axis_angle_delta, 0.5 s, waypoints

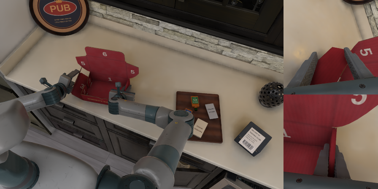R 700 -1 27, 81 4 -58, 5 -100 0, 10. L 644 291 91, 82 7 -57, 56 -30 77, 68. Base. Camera 14 -276 1151, 50 14 -85, 26 -96 -1

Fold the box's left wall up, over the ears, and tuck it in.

right position: 0.1 0.0 -0.7; rotation: 0.23 -0.96 0.15 2.4; gripper: 0.9
left position: 0.6 -3.6 0.7; rotation: 0.78 -0.24 -0.57 18.6; gripper: 6.8
base: 0.0 0.0 0.0
